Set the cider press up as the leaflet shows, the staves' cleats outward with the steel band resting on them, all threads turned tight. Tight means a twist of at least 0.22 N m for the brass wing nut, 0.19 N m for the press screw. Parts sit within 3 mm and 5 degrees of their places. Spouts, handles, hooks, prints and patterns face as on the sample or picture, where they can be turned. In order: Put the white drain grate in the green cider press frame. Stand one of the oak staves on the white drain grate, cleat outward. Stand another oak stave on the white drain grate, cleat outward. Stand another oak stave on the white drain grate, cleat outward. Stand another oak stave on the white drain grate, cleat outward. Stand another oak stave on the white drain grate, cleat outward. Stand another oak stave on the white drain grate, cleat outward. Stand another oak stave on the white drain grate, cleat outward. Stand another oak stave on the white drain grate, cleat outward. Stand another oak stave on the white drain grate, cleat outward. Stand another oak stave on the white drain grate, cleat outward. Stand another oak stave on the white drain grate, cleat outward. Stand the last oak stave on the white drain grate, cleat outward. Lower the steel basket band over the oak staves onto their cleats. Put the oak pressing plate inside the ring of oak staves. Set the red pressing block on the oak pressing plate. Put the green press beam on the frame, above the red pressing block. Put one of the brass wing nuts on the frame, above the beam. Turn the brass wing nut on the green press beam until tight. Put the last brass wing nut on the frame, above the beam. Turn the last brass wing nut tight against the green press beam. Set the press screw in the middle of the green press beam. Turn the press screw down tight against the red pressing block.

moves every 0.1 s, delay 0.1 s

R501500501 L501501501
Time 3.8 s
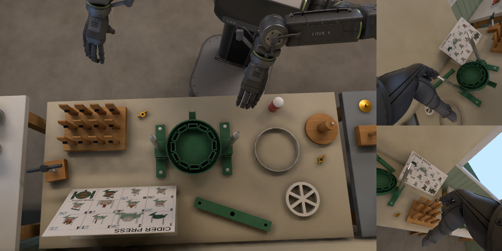C578 R437719355500600500468500405081t513490603i518589604m503590605r489590602l476588586e442700448 L539723323500600500532500595081t513510603i518411604m503410605r489410602l476412586e623673349

Lm500501500
Li498500500m500516499r500509501l500502501
Li497500500m500537488r500536496l502520506
Li496500500m501548468r502554473l505545497
Li497500500m502537463r502545457l506552474
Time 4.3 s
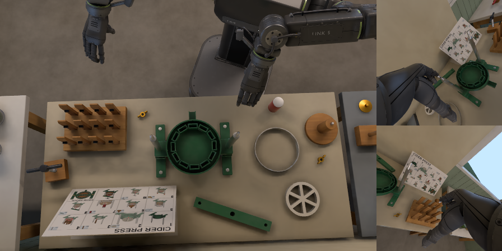C578 R437719355500600500468500405081t513490603i518589604m503590605r489590602l476588586e442700448 L539723323500600500532500595069t513510603i515411604m504446594r489445598l478433591e623673349

Li498500500m502517472r502522461l504534460
Lr501504479l502512467
Lm500501494l500501487
Lm500500496l501500498
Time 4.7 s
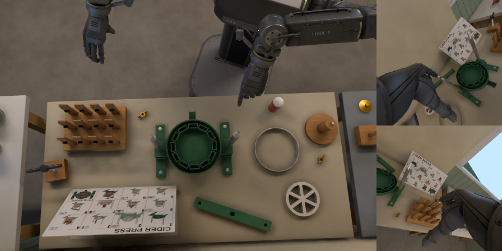C578 R437719355500600500468500405081t513490603i518589604m503590605r489590602l476588586e442700448 L539723323500600500532500595061t513511603i513411604m505463566r492467559l482468552e623673349

R501499500 L501498500r500499497l500499498
R501493500e500492500 L501493500e500492500
R501485501e500483500 L501484501r500500498e500483500
R501475501e500475500 L501476501r500500499l500500499e500475500
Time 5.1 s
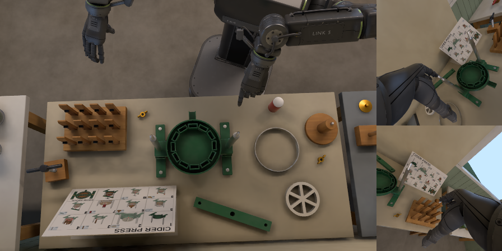C578 R437717355500600500468500405081t513490603i518589604m503590605r489590602l476588586e442698448 L539721323500600500532500595061t513511603i513411604m505463563r492466556l482467550e623671349

R501468501e502469500 L501469501e500472501
R501467501e502468499 L501467501e500472501
R501470501e501470500 L501469500e500472501
R501471501e501471500 L501471500e500472500
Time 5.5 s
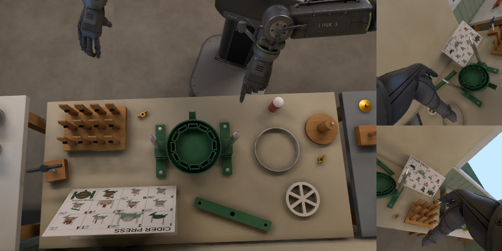C578 R437706355500600500468500405081t513490603i518589604m503590605r489590602l476588586e443688447 L539711323500600500532500595061t513511603i513411604m505463563r492466556l482467550e623662349

R501473501e500472500 L501474501e500472500
R501473501e500472500 L501473501e500472500
R501474501e500472500 L501474501e500472500
R501474500e500472500 L501474500e500472500
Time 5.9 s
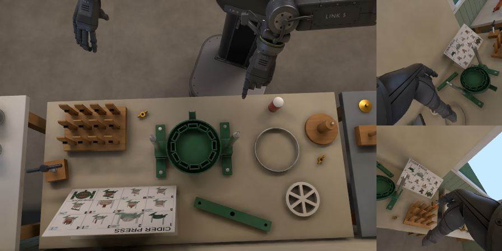C578 R437697355500600500468500405081t513490603i518589604m503590605r489590602l476588586e443679448 L539702323500600500532500595061t513511603i513411604m505463563r492466556l482467550e623653349

R501478500e499475500 L501478501e500472500
R501485500e498482501 L501486501e500478499
R501493501
hold
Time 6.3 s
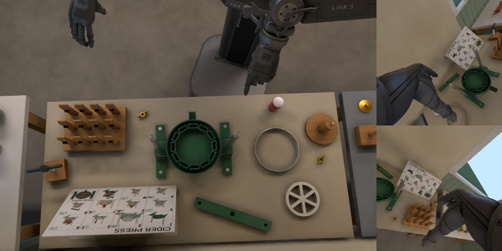C578 R437692355500600500468500405081t513490603i518589604m503590605r489590602l476588586e442673448 L540696323500600500532500595061t513511603i513411604m505463563r492466556l482467550e623645349

hold
hold
B501500499
B507501496
B518503490
